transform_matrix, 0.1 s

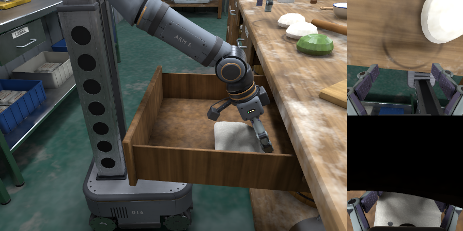R 392 -362 653, 45 0 -90, -1 -100 -1, 94. L 531 217 855, 0 0 -100, 0 -100 0, 106. Camera 164 -908 1079, 0 84 -54, 100 -1 -3
right matrix: 0.895 -0.014 0.445 0.392 -0.017 -1.000 0.002 -0.362 0.445 -0.009 -0.895 0.653; gripper: 0.094
left matrix: 1.000 -0.001 -0.001 0.531 -0.001 -1.000 0.002 0.217 -0.001 -0.002 -1.000 0.855; gripper: 0.106

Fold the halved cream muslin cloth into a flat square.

right matrix: 0.896 -0.014 0.444 0.389 -0.017 -1.000 0.002 -0.361 0.444 -0.009 -0.896 0.658; gripper: 0.091
left matrix: 1.000 -0.001 -0.001 0.532 -0.001 -1.000 0.001 0.216 -0.001 -0.001 -1.000 0.854
